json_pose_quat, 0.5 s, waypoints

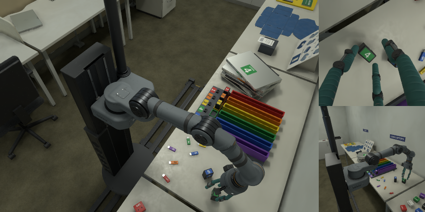R 633 -46 86, -27 -7 -96, -93 -23 28, 66. Base. Camera 591 -477 1192, -33 51 -79, 84 54 0
{"arm": {"position": [0.633, -0.046, 0.086], "rotation": [0.111, 0.780, -0.610, -0.084], "gripper": 0.066}, "base": [0.000, 0.000, 0.000]}

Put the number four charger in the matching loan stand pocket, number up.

{"arm": {"position": [0.630, -0.046, 0.063], "rotation": [0.111, 0.782, -0.607, -0.082], "gripper": 0.067}}
